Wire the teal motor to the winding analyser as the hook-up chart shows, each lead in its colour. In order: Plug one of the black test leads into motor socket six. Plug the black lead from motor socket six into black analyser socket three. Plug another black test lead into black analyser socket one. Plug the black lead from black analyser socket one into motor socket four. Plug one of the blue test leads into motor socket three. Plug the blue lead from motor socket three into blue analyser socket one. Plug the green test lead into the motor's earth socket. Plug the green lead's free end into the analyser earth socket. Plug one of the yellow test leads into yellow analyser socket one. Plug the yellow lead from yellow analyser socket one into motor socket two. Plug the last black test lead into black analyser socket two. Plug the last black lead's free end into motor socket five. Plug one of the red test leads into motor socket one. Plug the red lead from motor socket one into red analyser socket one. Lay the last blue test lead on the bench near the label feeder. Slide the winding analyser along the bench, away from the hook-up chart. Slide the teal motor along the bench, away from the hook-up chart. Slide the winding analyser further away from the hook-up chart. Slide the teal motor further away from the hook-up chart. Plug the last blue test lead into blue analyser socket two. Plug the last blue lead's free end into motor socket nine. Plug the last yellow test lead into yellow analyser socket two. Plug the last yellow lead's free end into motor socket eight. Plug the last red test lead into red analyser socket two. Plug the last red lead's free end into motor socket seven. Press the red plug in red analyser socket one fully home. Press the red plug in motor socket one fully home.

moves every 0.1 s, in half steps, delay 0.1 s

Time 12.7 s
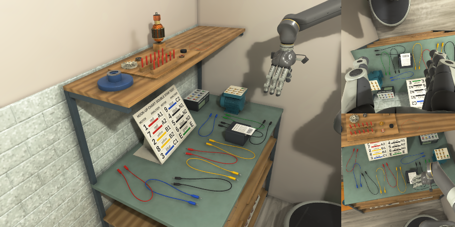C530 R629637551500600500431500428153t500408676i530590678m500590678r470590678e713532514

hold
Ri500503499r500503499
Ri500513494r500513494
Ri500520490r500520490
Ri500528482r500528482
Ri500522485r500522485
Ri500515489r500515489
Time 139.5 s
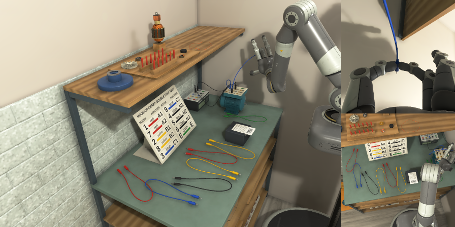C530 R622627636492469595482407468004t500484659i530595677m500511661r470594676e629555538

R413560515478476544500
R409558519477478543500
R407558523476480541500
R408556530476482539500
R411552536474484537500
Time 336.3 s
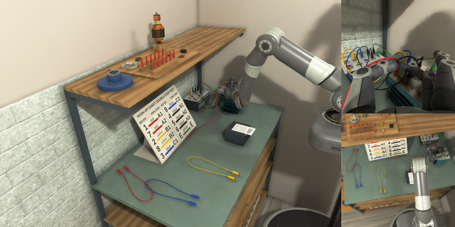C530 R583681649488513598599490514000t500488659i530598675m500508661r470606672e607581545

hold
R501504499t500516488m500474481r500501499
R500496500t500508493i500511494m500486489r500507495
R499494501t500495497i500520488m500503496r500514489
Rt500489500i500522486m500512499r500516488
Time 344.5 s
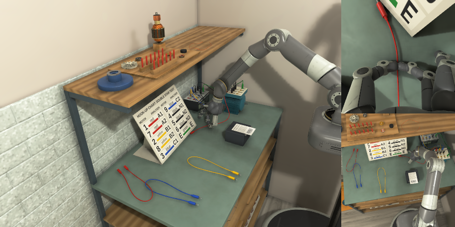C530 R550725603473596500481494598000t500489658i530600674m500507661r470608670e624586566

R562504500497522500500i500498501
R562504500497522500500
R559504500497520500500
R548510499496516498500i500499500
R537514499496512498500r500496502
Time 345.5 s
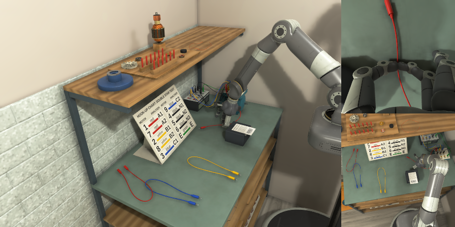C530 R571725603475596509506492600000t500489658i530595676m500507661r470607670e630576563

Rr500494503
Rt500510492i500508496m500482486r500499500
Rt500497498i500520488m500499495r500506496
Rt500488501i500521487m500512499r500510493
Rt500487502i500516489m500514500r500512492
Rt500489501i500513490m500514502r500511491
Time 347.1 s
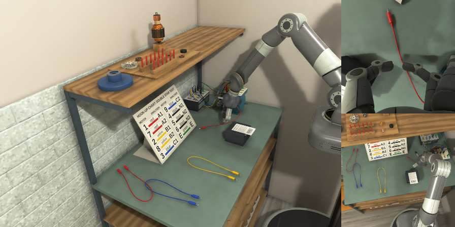C530 R571714603475596507507495600021t500477658i530625657m500521660r470623659e635568560

hold
R490484507503490497500
R480470516507476496500
R470466517513456491500
R465468516519436488500
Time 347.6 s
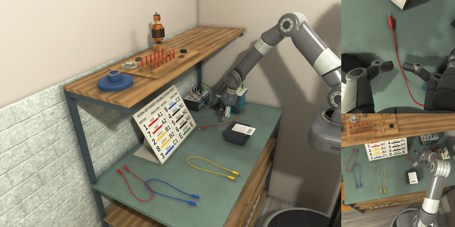C530 R568710605476597507493491599021t500477658i530625657m500521660r470623658e635568559

R467474509520426487500
R472482502518424487500
R473490492516424488500
R475496485515424489500
R477498481513424491500
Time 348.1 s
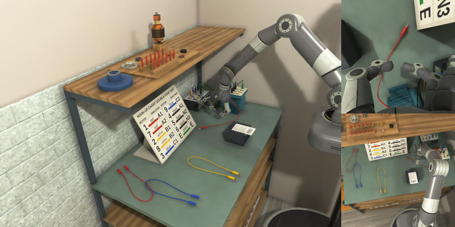C530 R559704605482598509423480561021t500477658i530625657m500521660r470623658e632569559

R478500482512424492500e508512517
R481504479510424493500e512516522
R481506479510424496500
R482506481509424498500
R481506482507424499500
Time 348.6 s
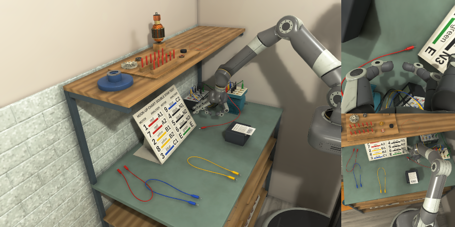C530 R554705599482598506402482490021t500477658i530625657m500521660r470623658e635573564

R482506487507424502500
R481504491507424502500
R482504492507424505500
R479506495508424506500
R482506501508426506500
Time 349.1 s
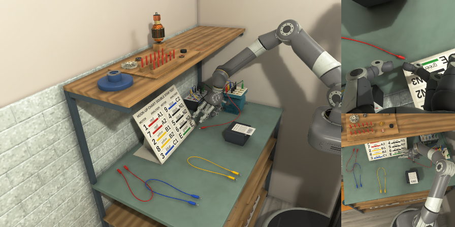C530 R549706597478598499430484430021t500477658i530625657m500521660r470623658e639580571

R480504502507426507500
R480506505507428510500
R481510506509428510500
R483516508509430510500
R484520506509436510500
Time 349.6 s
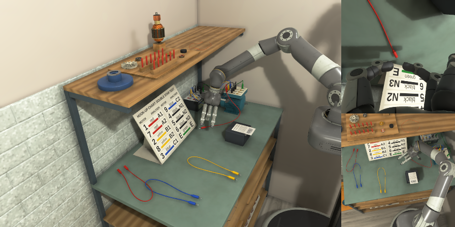C530 R543709598475596489501489401021t500477658i530625657m500521660r470623658e643594580

R488526505511452509500
R494528503508470506500
R497516500503486503500
R499504501501496501500
hold
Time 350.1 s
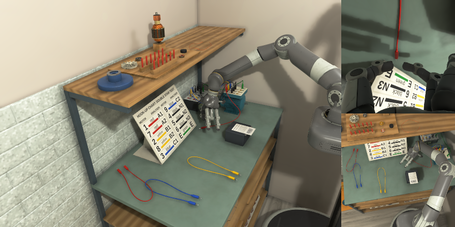C530 R541714598473596487528495404021t500477658i530625657m500521660r470623658e642600582

R501500499
R501504499
R500522500
R497542500500502500500e494532508
R497548500
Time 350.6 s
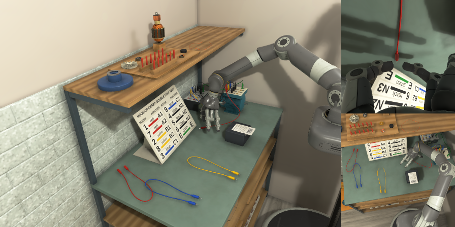C530 R541719598473596487527495404021t500477658i530625657m500521660r470623658e642604583

R499542501500502500500
R499532501
R499524499
R500514500
hold
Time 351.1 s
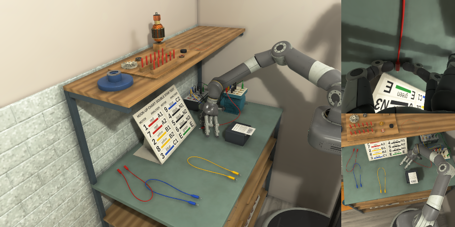C530 R540727599473596488526495404020t500477657i530625657m500521660r470623658e640609584

Rt500500501
hold
Rt500503501m500496500
Rt500504501m500495500
Rm500495500
Rt500503501m500495500
Rt500503501m500495500
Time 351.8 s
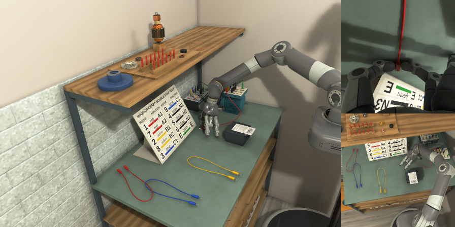C530 R540727599473596488526495404012t500481657i530625657m500516660r470623658e640609584

Rm500495500
Rt500503500m500495500
Rt500501499i500499501m500496497r500501499
Rt500507495i500494505m500486491r500498502
Rt500513492i500493506m500478484r500494505
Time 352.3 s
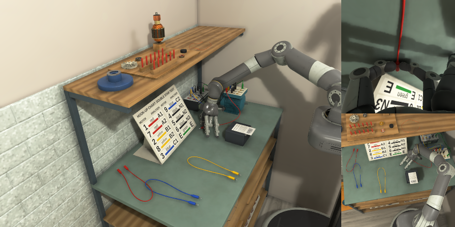C530 R540727599473596488526495404006t500483657i530625657m500512660r470623658e640609584

Rt500511494i500492506m500481488r500492506
Rt500513494i500492506m500479487r500492506
Rt500513493i500492506m500478486r500492506
Rt500514492i500492506m500477485r500492505
Rt500515492m500476484r500492505
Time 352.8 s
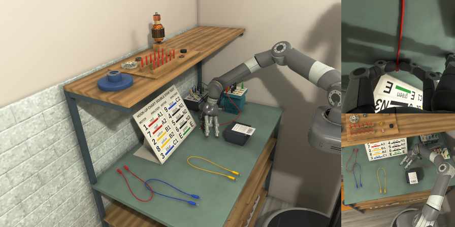C530 R541727598474596487526494404004t500484657i530620661m500511660r470612667e640609584

R501500501i500492506r500493504
R507478507t500515491m500475483r500492504
R512454516501506501500t500516491i500492506m500474482r500493504
R522438526496534504500t500514491i500492505m500476483r500493504
R528438534490562509500t500511493i500492505m500480487r500492504
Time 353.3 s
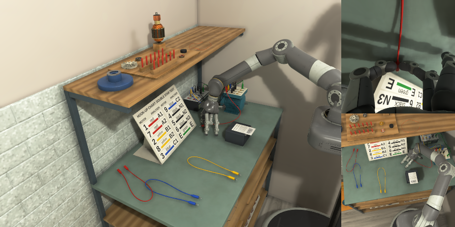C530 R542720601472595488521494402004t500484658i530612667m500511661r470601674e644602584

R527446538489572515500t500508495i500492505m500485491
R521456535494574520500t500509494i500492505m500483489r500496501
R516464532495572521500t500511494i500492504m500481488
R511466530492570524500t500513493i500493504m500479486
R509468533489570526500t500514491i500494503m500477483
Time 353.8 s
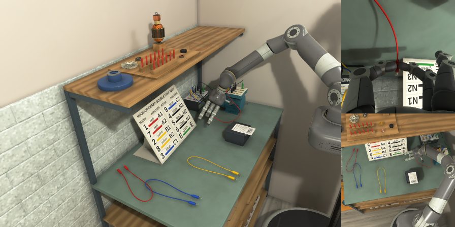C530 R548707611454589507456484412004t500484658i530599674m500511660r470593677e653583579

R504472531489572529500t500516490i500496502m500475482r500501500
R497474530487570531500
R493472531487570533500
R493472534486568535500
R490474534486564535500
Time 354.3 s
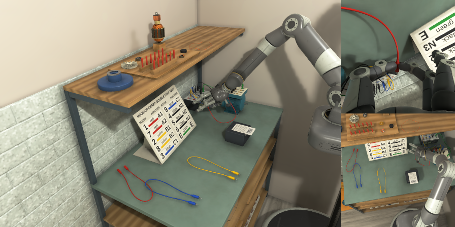C530 R547699620442575532420455461003t500484658i530595676m500511660r470595676e639570563

R486478532486562538500
R483478532486562540500e463504477
R480480532483562543500
R479482533482562546500
R472480534482562549500
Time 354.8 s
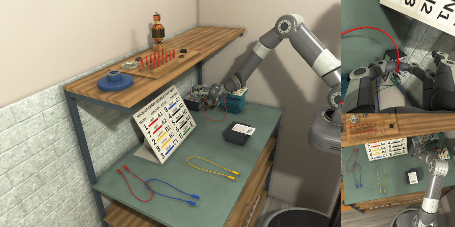C530 R544691631442560556438424517003t500484658i530595676m500511660r470595676e630571558

R467480535482562552500
R466480537483562556500
R463478539486562562500
R460480542489558565500
R457482545490554569500
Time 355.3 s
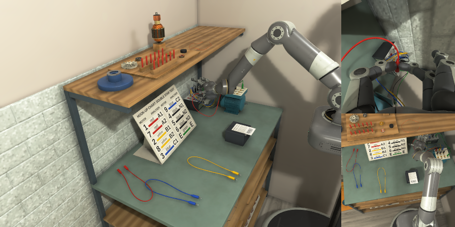C530 R535684642455542578506414550003t500484658i530595676m500511660r470595676e621580559

R457484548494550573500
R457488551497544576500
R457498551497536579500
R462512551498528581500
R468536548494520576500
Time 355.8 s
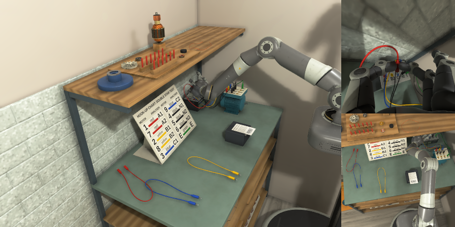C530 R526680655468523592573444539003t500484658i530595676m500511660r470595676e615597564

R473558541490512569500t500517489m500473481
R483562529492506545500
R492554515495500521500
R494530505497498508500
Rt500516490i500499500m500474482
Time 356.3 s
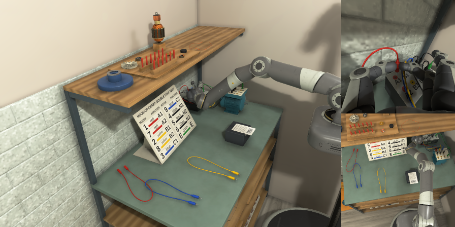C530 R520693665470514594594490531003t500484658i530595676m500511661r470594676e611622567

Rt500513493i500497501m500479487r500497501
Rt500509495i500495502m500484491r500495502
Ri500498501m500486492r500497501
Ri500509496r500509496
Ri500516492r500516492
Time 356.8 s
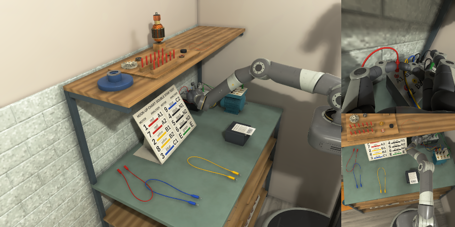C530 R520694665470514594594491532003t500484658i530591678m500511661r470591678e611622567

Ri500516492r500516492
Ri500515491r500515491
Ri500515490r500515490
Ri500515489r500515489
Ri500513489r500513489
